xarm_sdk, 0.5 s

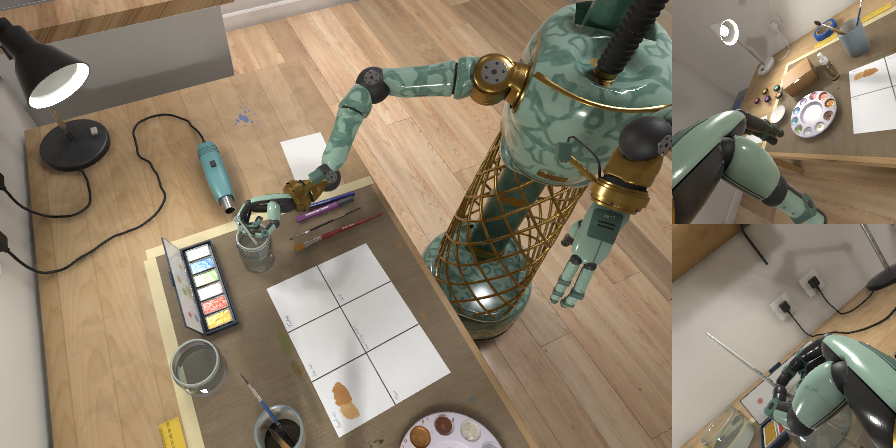R 508 -517 865, 99 8 -7, 8 -100 -1, 0, tips 15 31 90, 16 43 92, 6 38 54. L 455 -17 1001, 0 0 -100, -100 0 0, 81, tips 13 10 103, 18 -89 104, 3 -89 105. Camera 853 -223 1571, -51 -18 -84, -36 93 2
right.set_servo_cartesian([507.7, -516.7, 864.6, -173.4, -85.8, -1.9])
right.set_gripper_position(0)
right.move_thumb(14.7, 30.8, 89.9)
right.move_index(16.3, 43.2, 91.9)
right.move_middle(5.6, 37.9, 54.1)
left.set_servo_cartesian([455.1, -16.9, 1001.4, 179.9, 0.1, -90.0])
left.set_gripper_position(850)
left.move_thumb(12.7, 10.3, 103.3)
left.move_index(17.8, -89.0, 104.3)
left.move_middle(3.5, -89.5, 105.3)

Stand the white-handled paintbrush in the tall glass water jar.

right.set_servo_cartesian([509.0, -516.7, 865.5, -173.4, -85.8, -2.0])
right.set_gripper_position(6)
right.move_thumb(15.2, 34.0, 88.5)
right.move_index(16.8, 39.7, 89.8)
right.move_middle(5.6, 37.9, 54.0)
left.set_servo_cartesian([455.1, -17.1, 1001.4, 179.9, 0.1, -90.0])
